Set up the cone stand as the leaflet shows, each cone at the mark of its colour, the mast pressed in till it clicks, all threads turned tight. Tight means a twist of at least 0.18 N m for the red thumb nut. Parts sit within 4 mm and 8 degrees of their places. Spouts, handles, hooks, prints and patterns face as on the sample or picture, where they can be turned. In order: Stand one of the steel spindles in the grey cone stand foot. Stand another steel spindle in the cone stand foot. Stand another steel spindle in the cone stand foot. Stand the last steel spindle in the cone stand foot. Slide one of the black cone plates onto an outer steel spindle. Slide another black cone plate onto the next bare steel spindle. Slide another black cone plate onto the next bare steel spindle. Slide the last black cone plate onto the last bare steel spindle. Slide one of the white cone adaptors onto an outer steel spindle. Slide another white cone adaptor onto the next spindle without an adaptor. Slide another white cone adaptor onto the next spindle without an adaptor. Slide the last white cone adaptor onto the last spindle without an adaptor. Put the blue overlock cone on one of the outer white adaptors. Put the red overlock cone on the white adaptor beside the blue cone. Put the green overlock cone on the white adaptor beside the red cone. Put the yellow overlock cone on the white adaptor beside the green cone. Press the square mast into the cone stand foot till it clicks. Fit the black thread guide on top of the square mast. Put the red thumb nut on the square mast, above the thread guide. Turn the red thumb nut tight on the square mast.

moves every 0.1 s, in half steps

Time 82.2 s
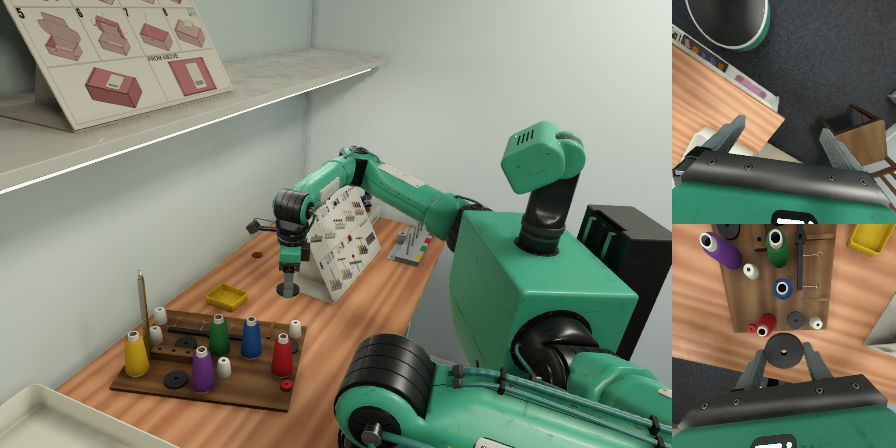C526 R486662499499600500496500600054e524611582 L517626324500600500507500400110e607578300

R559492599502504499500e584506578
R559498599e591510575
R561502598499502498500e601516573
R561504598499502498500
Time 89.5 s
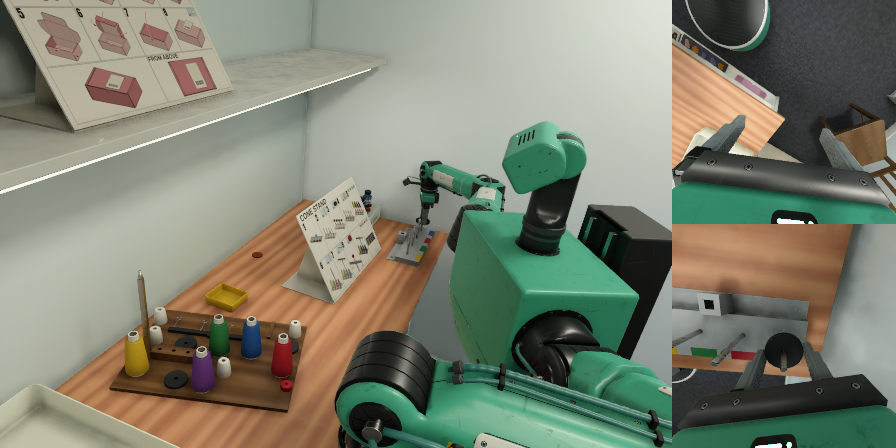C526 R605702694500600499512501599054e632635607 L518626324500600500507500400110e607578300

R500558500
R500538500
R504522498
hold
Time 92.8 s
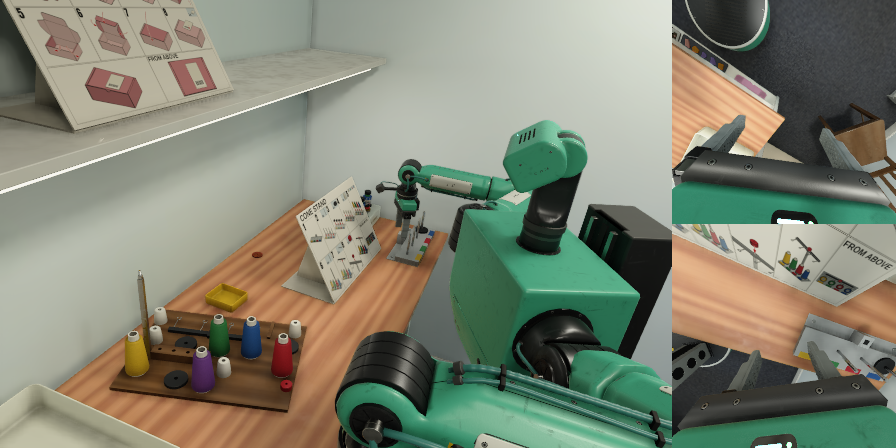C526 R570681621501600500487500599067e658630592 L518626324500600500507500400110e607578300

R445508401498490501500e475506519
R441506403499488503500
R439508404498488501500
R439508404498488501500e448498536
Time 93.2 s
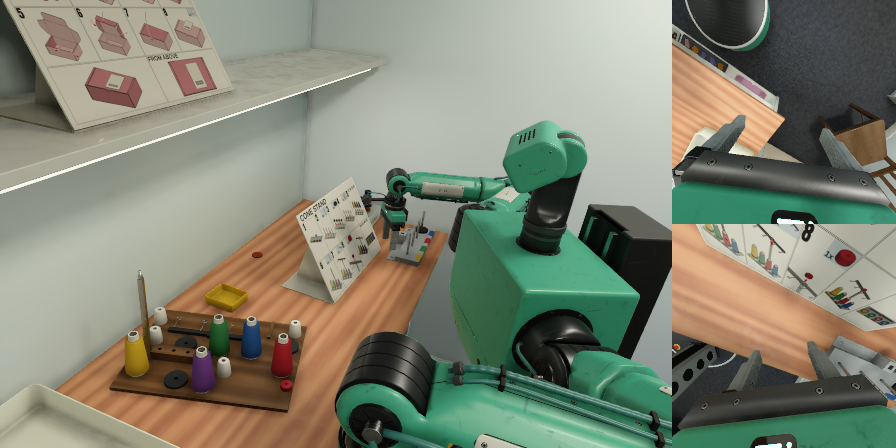C526 R557683601500600500479500598067e652630597 L518626324500600500507500400110e607578300

R438508404498490501500e434502540
R436506407498490501500e422502542
R438506411498488501500e411492542
R435508410498488501500e401492542
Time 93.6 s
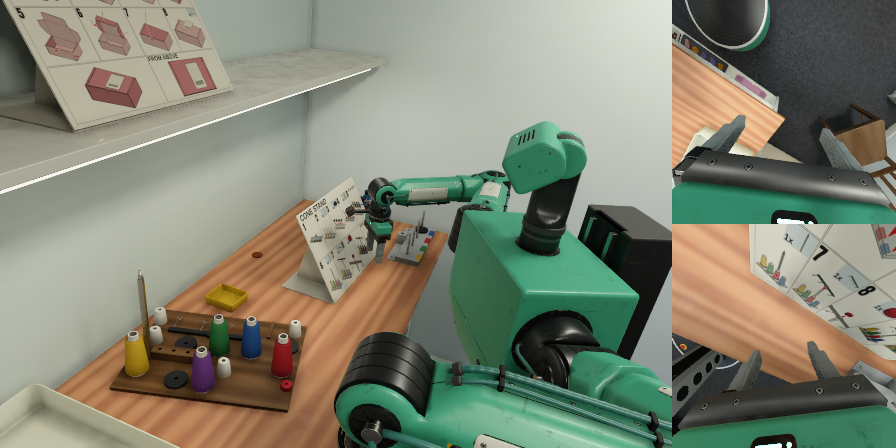C526 R545684583500600500472500596067e635629606 L517626324500600500507500400110e607578300

R435508410500490500500e387492539
R434506410501490502500e380492534
R436506412499488503500
R435506410498488501500
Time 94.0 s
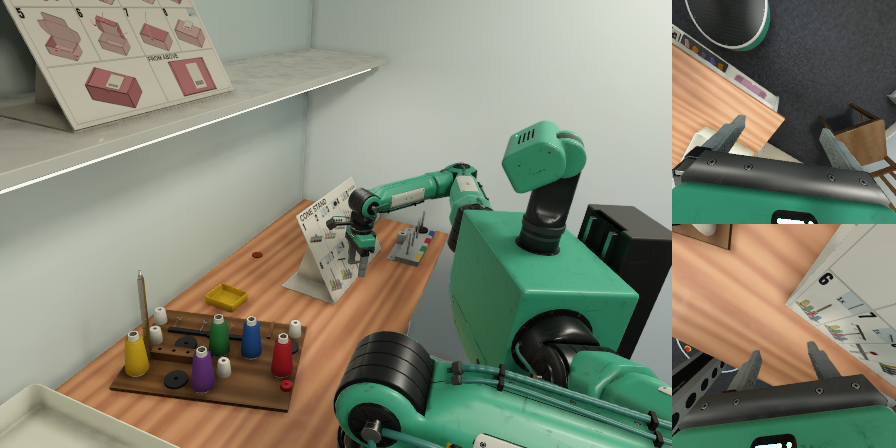C526 R531686564500600500464500593067e610627613 L517626324500600500507500400110e607578300

R436508412498488501500
R433506410498490501500
R434506412500490500500
R433506410500488500500
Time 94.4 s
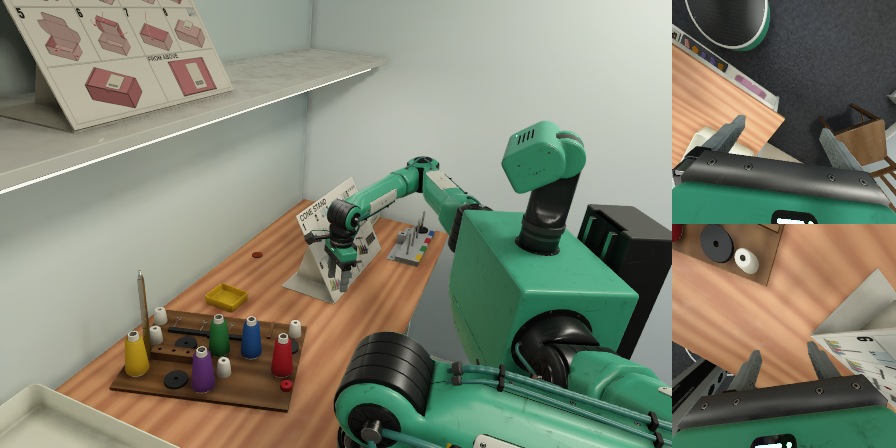C526 R515688543500600501456500590067e580624613 L517626324500600500507500400110e607578300

R434508412498488501503
R435510414498490501500e372488457 Le500500500
R435512414501490502500
R435516414501488502500
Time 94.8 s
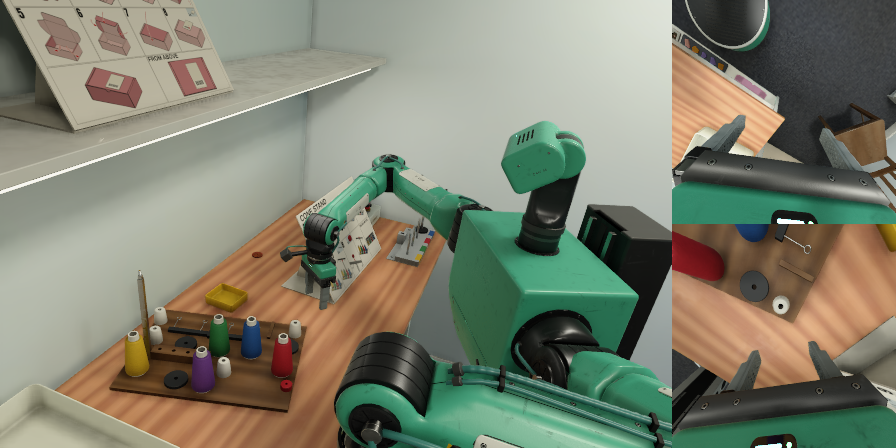C526 R500691525500600501449499586070e552622604 L517626324500600500507500400110e607578300

R440524416498490501500
R447528429498492501500
R457532442
R466544453
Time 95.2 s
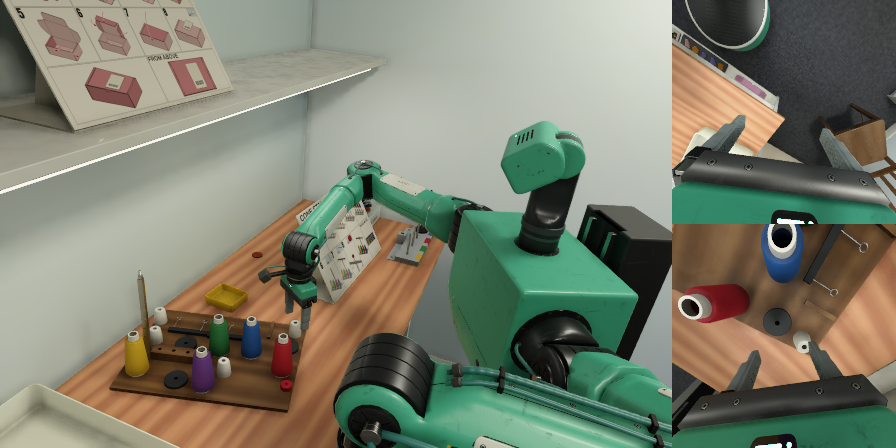C526 R489697510501600500445500584070e533624592 L517626324500600500507500400110e607578300

R475552465
R486546482e476516477
R495534493e486506486
R500518500e497506497
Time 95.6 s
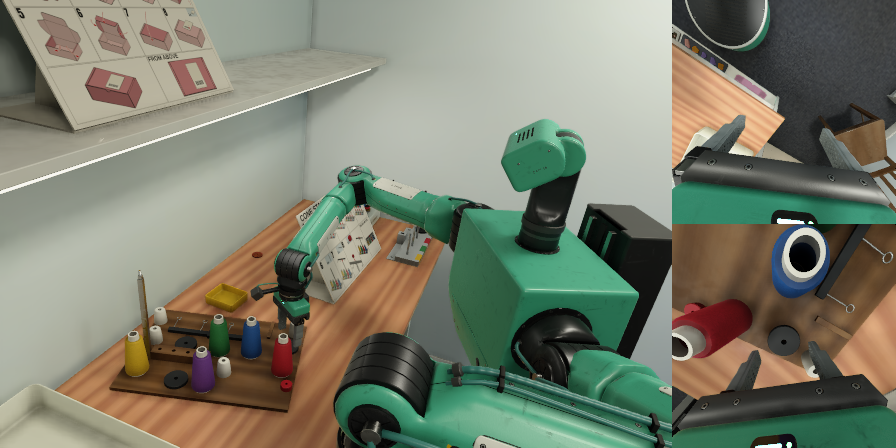C526 R486707506500600500445500584070e527627586 L518626324500600500507500400110e607578300

R503508501e500510500
R501498502
hold
hold
hold
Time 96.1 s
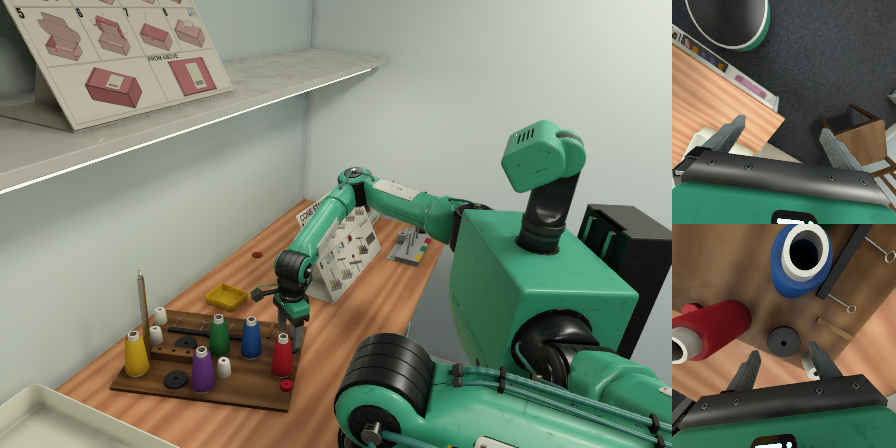C526 R486707506500600500445500584070e527628586 L517626324500600500507500400110e607578300

hold
hold
R503500503
hold
R503500503
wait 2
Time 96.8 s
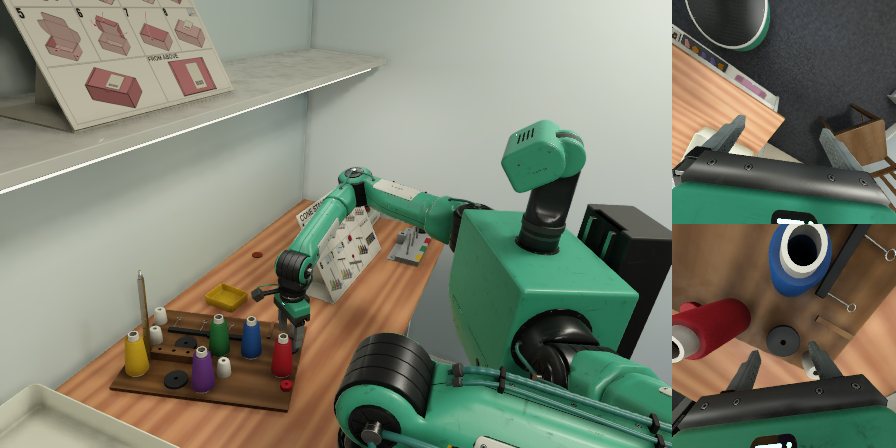C526 R487707506500600500445500584070e527628587 L517626324500600500507500400110e607578300

hold
R500506500
R497516499
R497526499
R499528498
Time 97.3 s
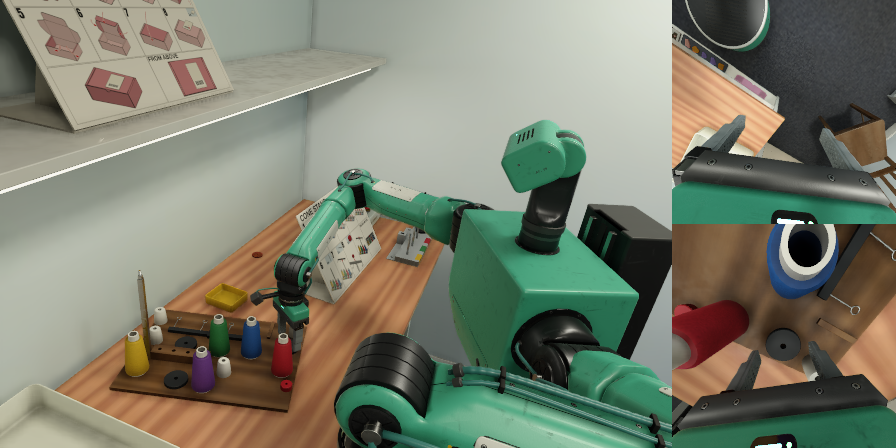C526 R486711506500600500445500584070e526630586 L517626324500600500507500400110e607578300

R502524499
R502518499
hold
R501502502
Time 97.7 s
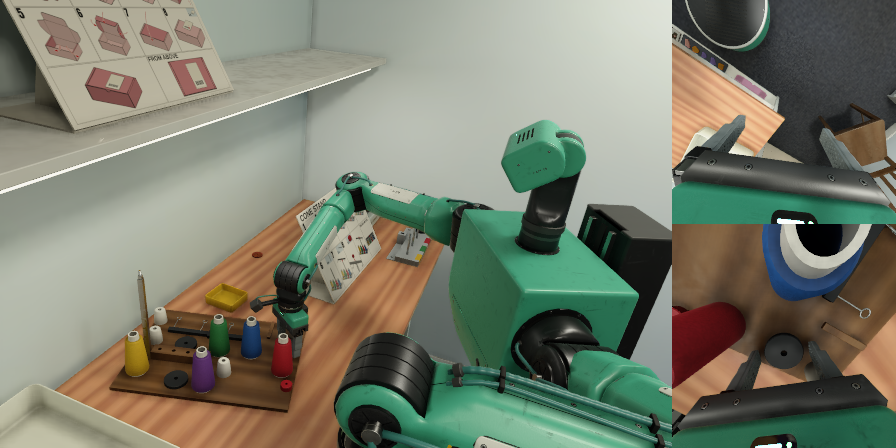C526 R486715506500600500445500584070e526632585 L517626324500600500507500400110e607578300

hold
R501498502500500500460
R502498499500500500460
R502498499500500500460
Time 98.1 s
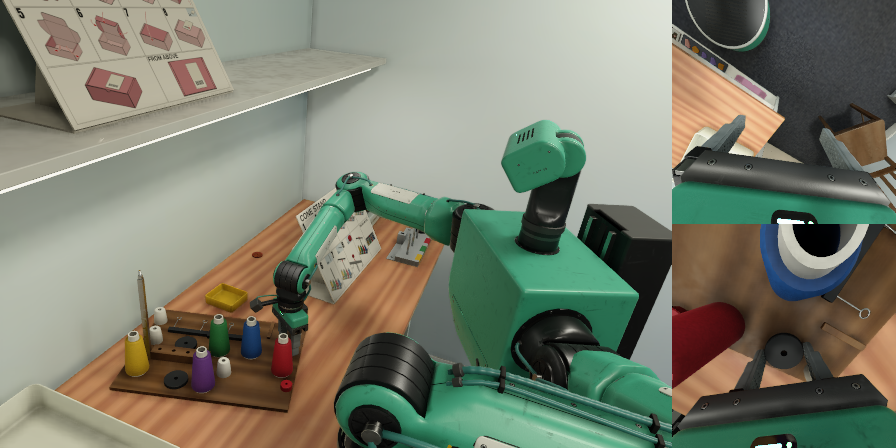C526 R486715506500600500445500584055e526632585 L517626324500600500507500400110e607578300

R503498501500500500490
R501498502501500502490
R501498502501500502490
hold
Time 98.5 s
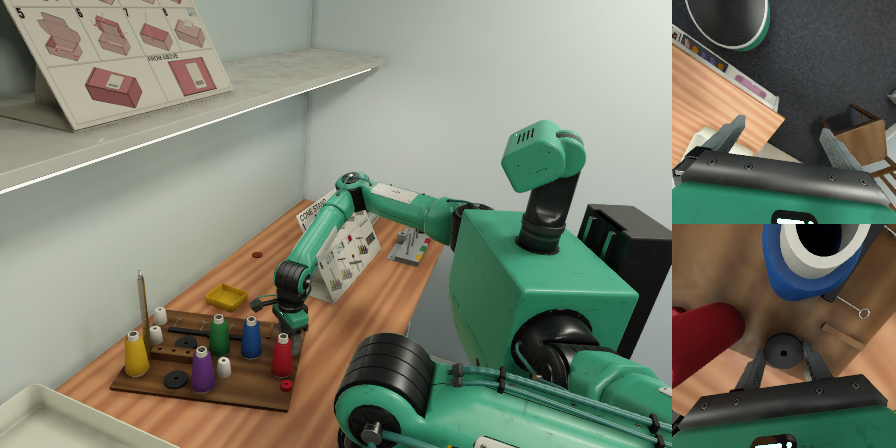C526 R486715506500600501445499584055e526632585 L517626324500600500507500400110e607578300

hold
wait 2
R503482501
R503462503
R509434511e512468514
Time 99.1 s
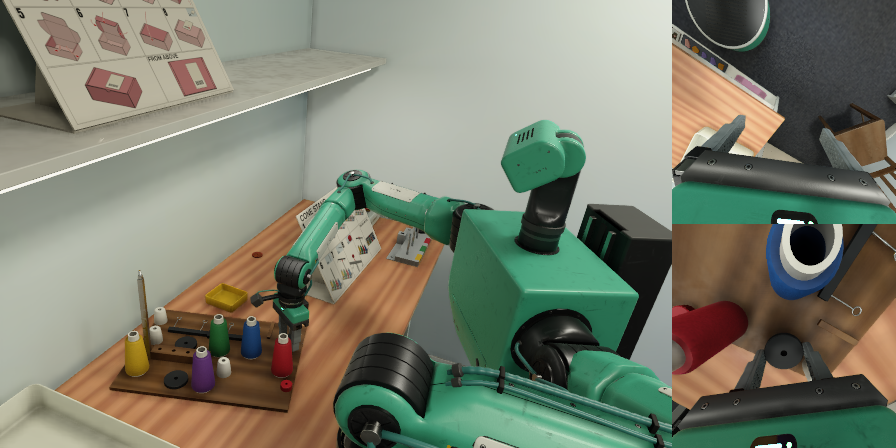C526 R486709506500600501445499584055e526630586 L517626324500600500507500400110e607578300

R518416523e526460526
R532412543e548462543 Le496494502
R548420560e567468555 Le497494503
R559438576499504498500
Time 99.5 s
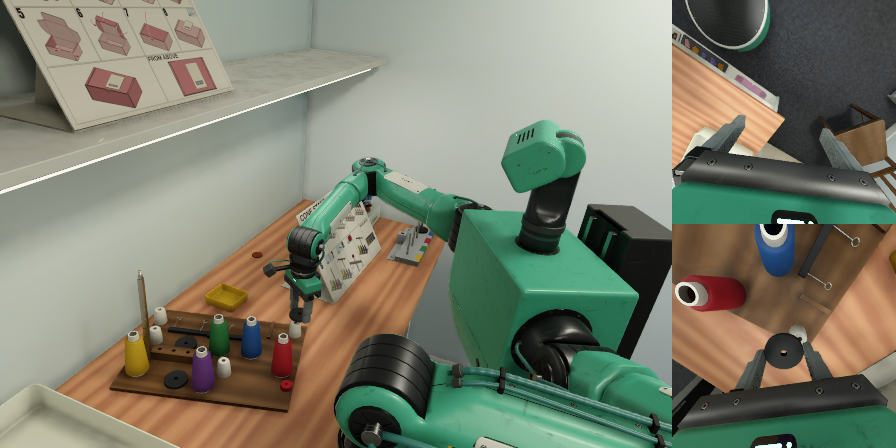C526 R494692516499600500445499584055e536622594 L518626324500600500507500400110e608578300

R564450584499506498500
R568464589500506500500
R571472590500506500500
R572480592500506500500
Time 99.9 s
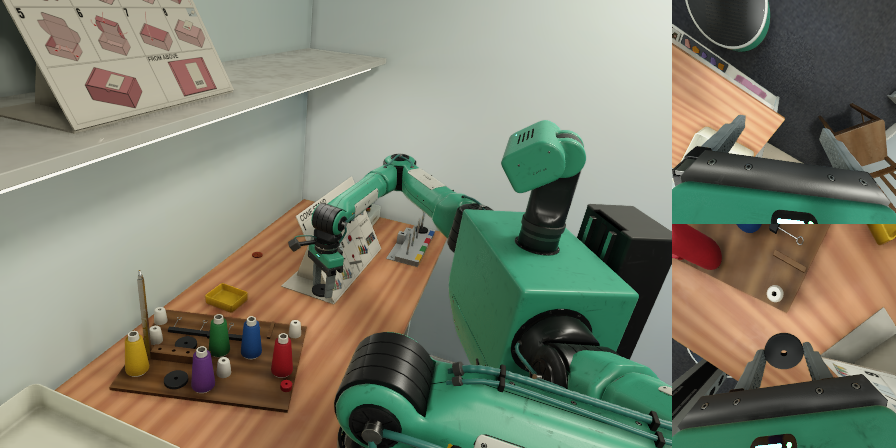C526 R508685535499600500449500586055e560622608 L517626324500600500507500400110e607578300

R572486594502506499500
R572490592502506499500
R572490592500506500500
R572490594500506500500e646522503
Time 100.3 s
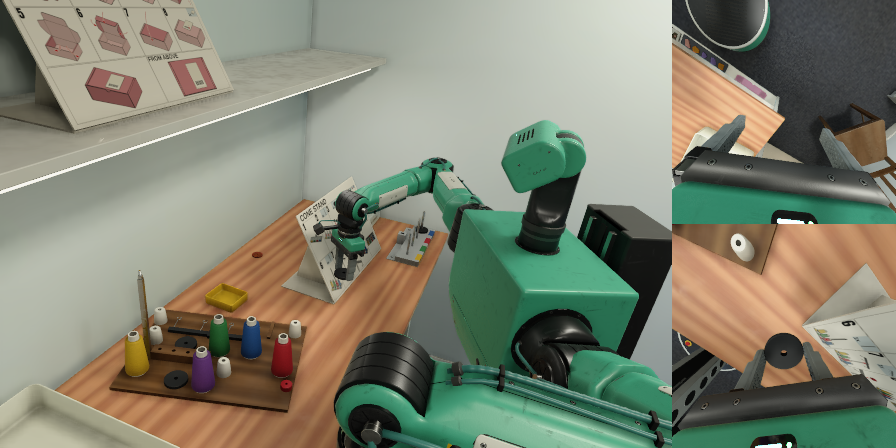C526 R521683552499600500452500588055e591624614 L517626324500600500507500400110e607577300

R572488592502506499500e638524494
R572488592501508497500e631524483
R569490591501508497500e628522476
R570490593500506500500
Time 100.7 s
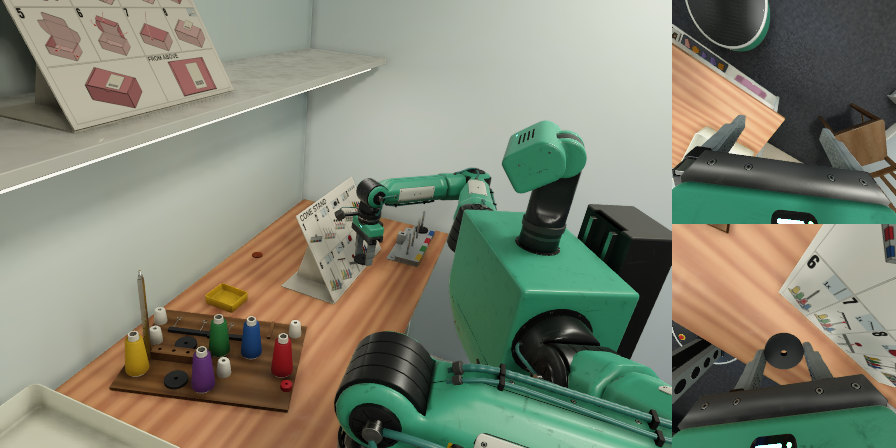C526 R538681574500600499457500591055e621630611 L517626324500600500507500400110e607577300

R570490593500506500500
R571490594502506499500e604514458
R569488595502506499500e590512457
R569488595502506499500e580510457
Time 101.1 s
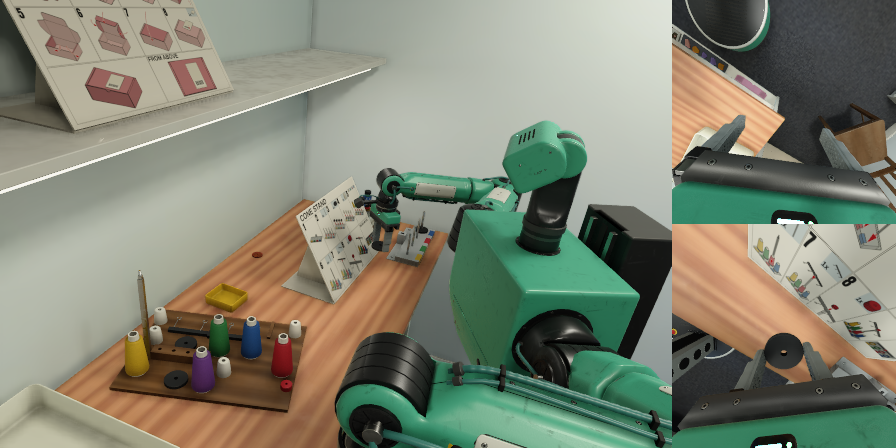C526 R553679593499600499461501592055e643633602 L518626324500600500507500400110e607577300

R569488595502506499500e570502459
R567490596502506499500e554504463
R563490597500506500500e546500469
R561490598500506500500e533496476
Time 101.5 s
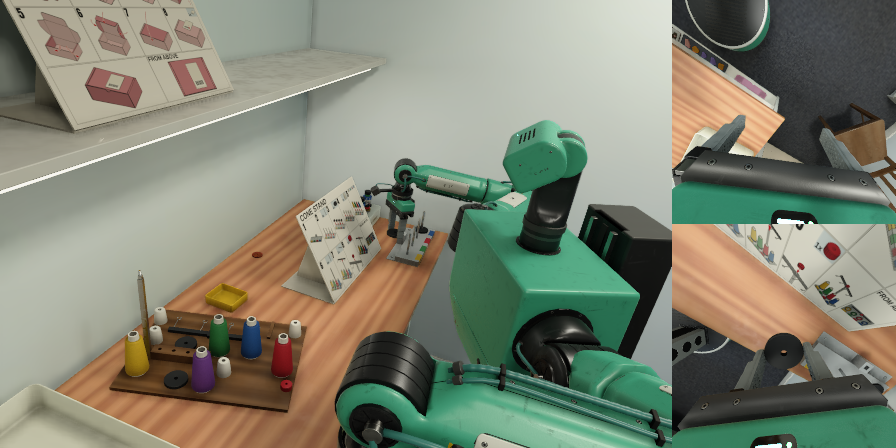C526 R566677614499600499465501594055e656633594 L518626324500600500507500400110e607577300

R561490598502506499500e523496482
R558488602502506499500e518500486
R557488604502508499500e507494495
R555490603502508499500e502494499
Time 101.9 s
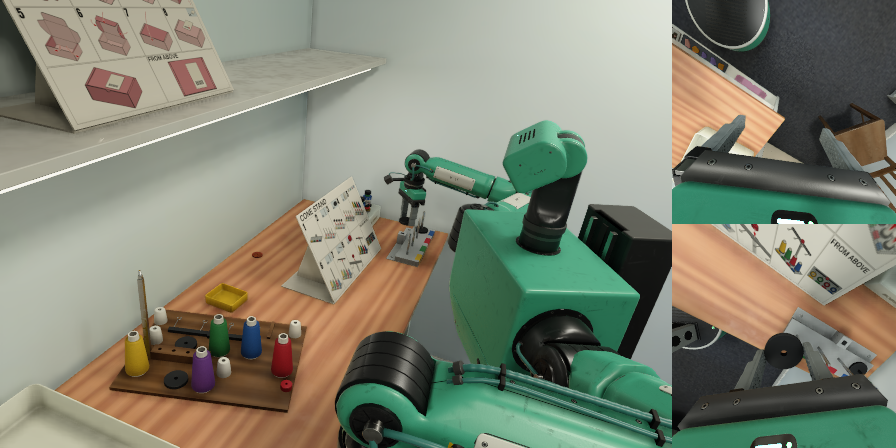C526 R579675635499600499470501595055e659633591 L518626324500600500507500400110e607577300

R553490604502506499500e492492507
R548490603502506499500e486492512
R547492604502506499500e476488521
R545498607502506499500e472486522
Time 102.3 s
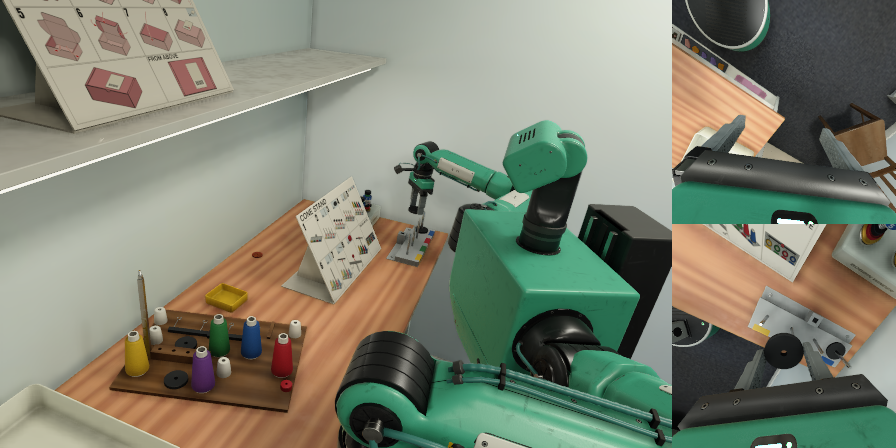C526 R589673657499600499474501597055e657631593 L518626324500600500507500400110e607577300

R545506605502506499500e464492528
R539516590e465498525
R532530573
R522548554
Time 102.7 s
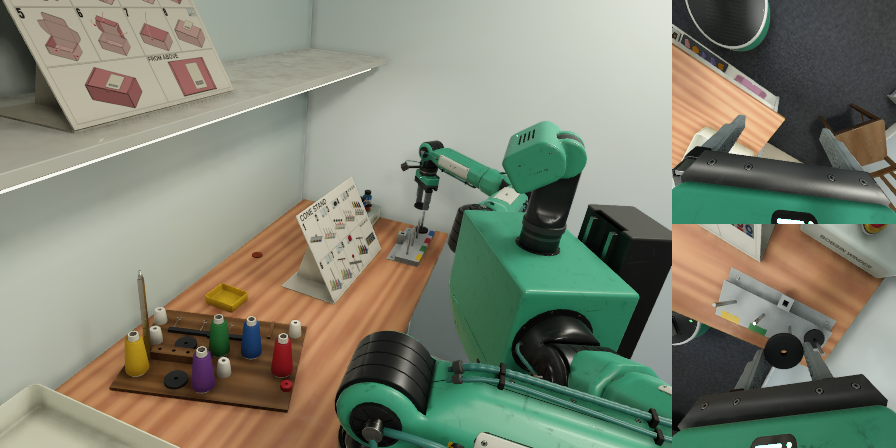C526 R597678675499600499477501597055e650630598 L518626324500600500507500400110e607578300

R512558534
R504552516
R502534504e497520499
R499518498e499516498
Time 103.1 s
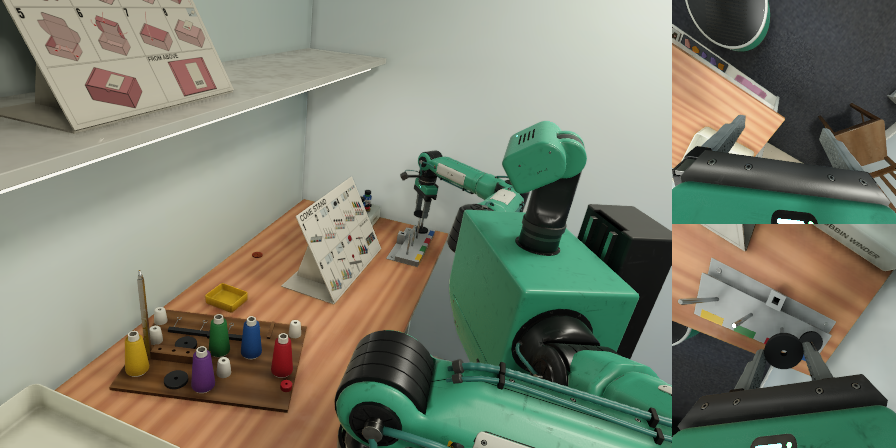C526 R598688678499600499477500597055e647633599 L518626324500600500507500400110e607577300

R499506498e498506501
Re500496500
hold
hold
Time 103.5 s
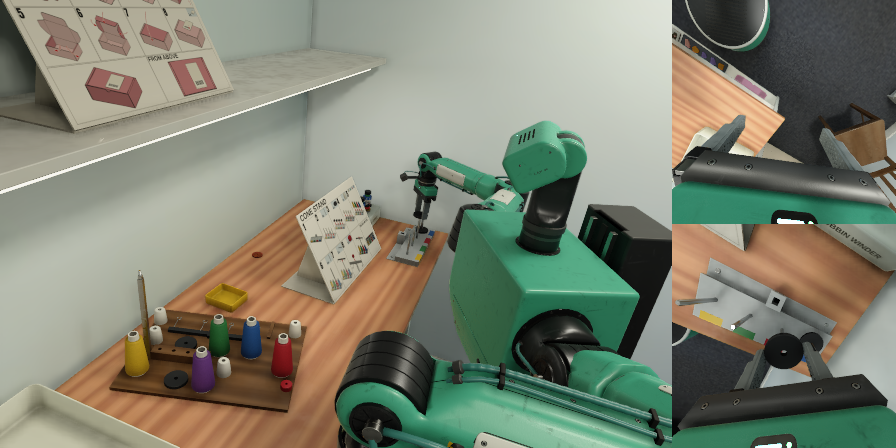C526 R598689678499600500477500597055e647633599 L518626324500600500507500400110e607577300

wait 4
R501498497
hold
R501498497
hold
hold
R500500496
R501504493
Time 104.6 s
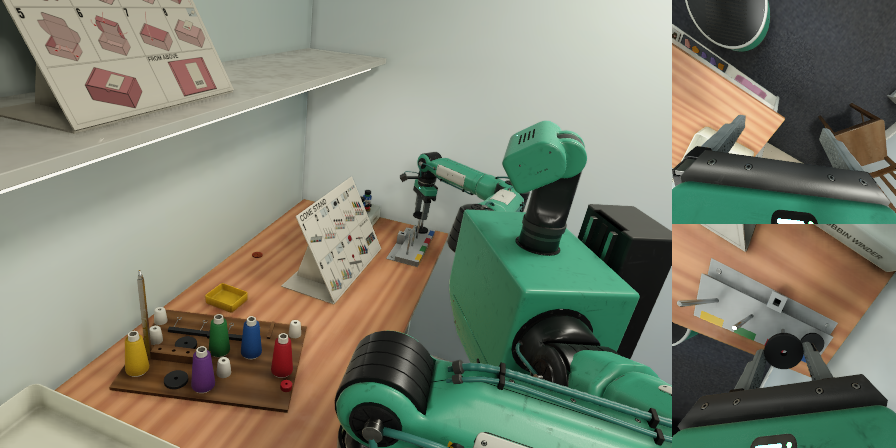C526 R598689678499600500476500597055e647634599 L518626324500600500507500400110e607577300

R501508493
R500510496
R500512496
R501512497
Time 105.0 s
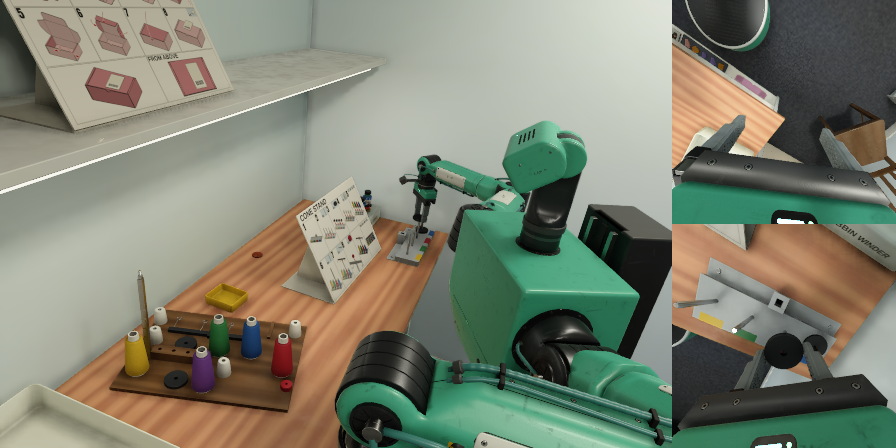C526 R598692677499600499477500597055e648634599 L518626324500600500507500400110e607577300

hold
hold
hold
R502512499
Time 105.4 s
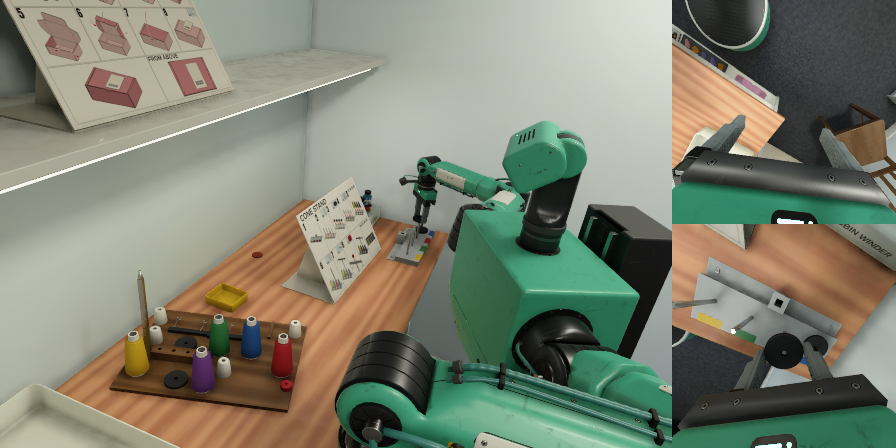C526 R598692677499600500477500597055e648634599 L518626324500600500507500400110e607577300

R502530499e497518499
R503552501e494526500
R501566502e492526501
R501566502e493524499
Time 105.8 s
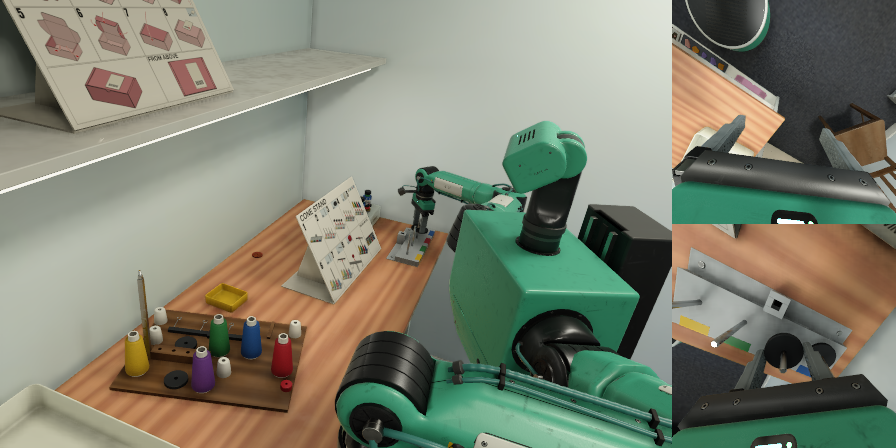C526 R598704677499600499477500597055e647639599 L518626324500600500507500400110e607577300

R500556500e493524499
R502538499
R502524499
hold
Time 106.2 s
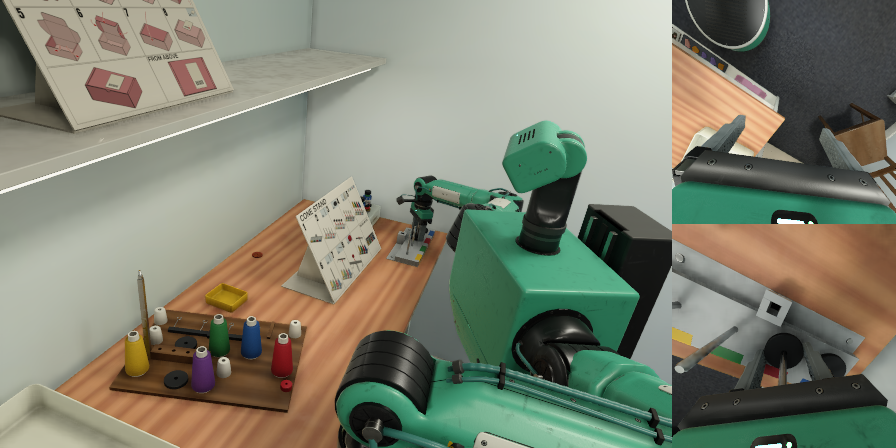C526 R598712677499600499477500597055e645642599 L518626324500600500507500400110e607577300

hold
R502498499
hold
R502498499498500501510
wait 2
